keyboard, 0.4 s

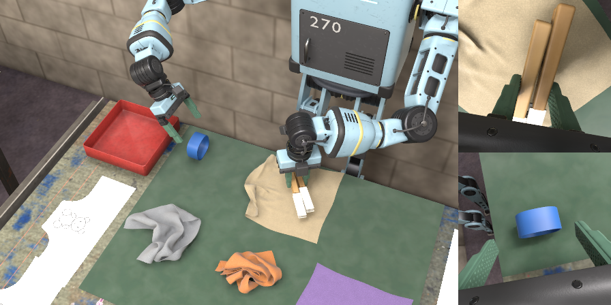R -163 1199 1148, 48 84 -24, -45 1 -89, 100. L 147 1250 975, 1 100 0, 99 -1 16, 35. Base. Camera 2158, -3 75 66, 100 3 0

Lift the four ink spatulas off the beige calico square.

L> d13 s3 q11 x5
